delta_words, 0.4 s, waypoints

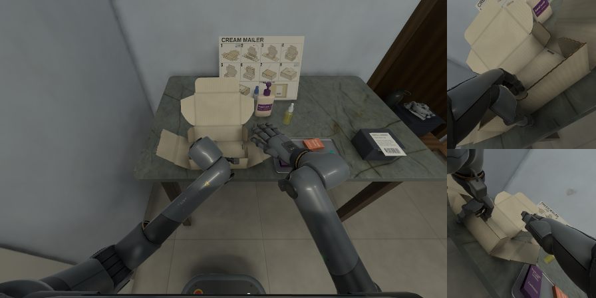R 147 478 374, -15 92 36, -35 -39 85, 28, tips 58 103 74, 33 143 97, 6 153 101, -22 145 97. L -49 565 415, -7 100 3, 2 4 -100, 59, tips 17 -8 125, 27 -82 125, 6 -84 125, -16 -82 121. Base. Head 0 50. Camera 1334, 0 76 64, 100 0 0

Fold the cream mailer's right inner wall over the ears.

R down 1 away 1 close 1t500500500i500500500m500501500r500500500 L left 2 down 4 away 6 tipnear 1 close 20t500495499i500505499m500505500r500505500 B500500500 E500499
